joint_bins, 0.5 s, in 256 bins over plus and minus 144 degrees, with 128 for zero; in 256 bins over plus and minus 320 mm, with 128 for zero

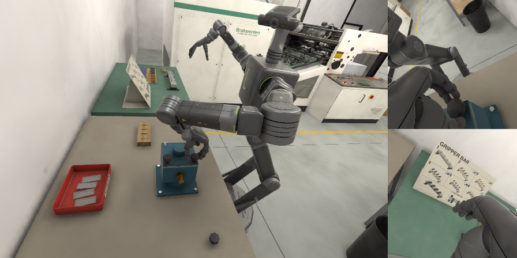R joints 131 91 -93 125 -89 91 -146, 332 -385 366, 0 0 -100, 100 0 0, 96, tips 15 -12 123, 21 106 124, 4 106 125, -13 107 122, -28 104 102. L joints 108 70 -116 92 122 -108 -135, 320 415 180, 0 0 -100, 92 40 0, 28, tips 15 -24 125, 25 -67 125, 6 -67 125, -11 -43 56, -22 -42 51. Torso joints 389. Base. Camera 373 945 641, -5 -84 -54, -99 -2 13

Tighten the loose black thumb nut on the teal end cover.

128 128 128 128 128 128 128 255 128 128 128 128 128 128 128 128 128 128 128 128 128 128 128 127 144 133 134 132 150 170 98 128 129 128 128 126 128 128 126 128 128 129 131 128 129 131 128 128 128 128
